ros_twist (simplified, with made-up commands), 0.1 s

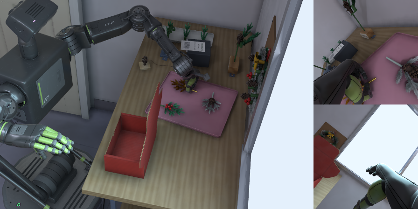R 386 -364 1124, 65 16 -74, 72 19 67, 96, tips 15 -12 123, 21 106 124, 4 106 125, -13 107 122, -28 104 102. L 554 390 826, 0 0 -100, -8 -100 0, 5, tips 18 -28 106, 19 -53 108, 6 -43 74, -10 -40 66, -21 -39 60. Base. Camera 913 -946 2051, -26 67 -70, 91 41 5

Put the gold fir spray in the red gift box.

right_twist: {linear: {x: 0.000, y: 0.000, z: 0.000}, angular: {x: 0.00, y: 0.00, z: 0.00}}
right_gripper: {position: 0.096}
right_thumb: {thumb_x: 0.000, thumb_y: 0.000, thumb_z: 0.000}
right_index: {index_x: 0.000, index_y: 0.000, index_z: 0.000}
right_middle: {middle_x: 0.000, middle_y: 0.000, middle_z: 0.000}
right_ring: {ring_x: 0.000, ring_y: 0.000, ring_z: 0.000}
right_little: {little_x: 0.000, little_y: 0.000, little_z: 0.000}
left_twist: {linear: {x: 0.000, y: 0.000, z: 0.000}, angular: {x: 0.00, y: 0.00, z: 0.00}}
left_gripper: {position: 0.001}
left_thumb: {thumb_x: 0.000, thumb_y: -0.020, thumb_z: 0.000}
left_index: {index_x: 0.003, index_y: 0.014, index_z: -0.010}
left_middle: {middle_x: 0.000, middle_y: 0.000, middle_z: -0.020}
left_ring: {ring_x: 0.000, ring_y: 0.000, ring_z: -0.020}
left_little: {little_x: -0.002, little_y: 0.000, little_z: -0.019}
cmd_vel: {linear: {x: 0.000, y: 0.000}, angular: {z: 0.00}}
